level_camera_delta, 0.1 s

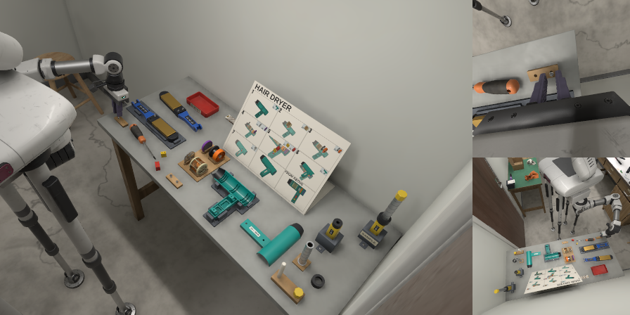R -427 977 1082, -10 99 -9, -69 0 72, 18. Base. Camera 1021, 5 75 66, 100 -7 0

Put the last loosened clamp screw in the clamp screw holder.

R508482500 B500500500
